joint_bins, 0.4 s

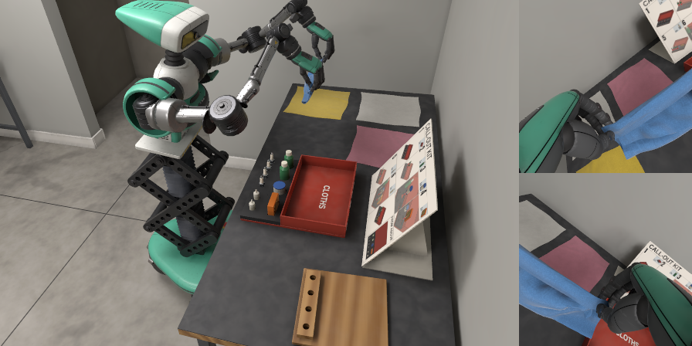R joints 103 14 -66 90 60 -97 65, 520 56 297, 2 9 -100, 100 7 3, 0, tips 17 44 122, 21 58 126, 4 55 124, -12 51 121, -27 53 109. L joints 83 61 -40 103 75 -92 29, 522 285 296, 2 -8 -100, -99 10 -3, 0, tips 16 -44 123, 22 -59 126, 4 -56 124, -13 -52 122, -28 -54 109. Torso joints 234. Base. Camera 721 -1254 975, -23 74 -63, 96 26 -5

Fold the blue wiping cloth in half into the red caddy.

125 141 130 175 131 110 157 0 128 128 128 128 128 128 128 128 128 128 128 128 128 128 128 110 162 143 174 147 131 146 0 128 128 128 128 128 128 128 128 128 128 128 128 128 128 128 128 129 128 128
